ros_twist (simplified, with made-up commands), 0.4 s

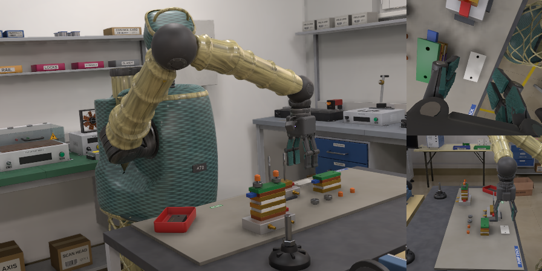R 509 177 86, 0 0 -100, -100 8 0, 64. Camera 1483 -972 410, -78 61 -15, 62 78 -6

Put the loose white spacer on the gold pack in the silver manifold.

twist: {linear: {x: -0.004, y: 0.015, z: -0.080}, angular: {x: 0.00, y: 0.00, z: 0.00}}
gripper: {position: 0.064}
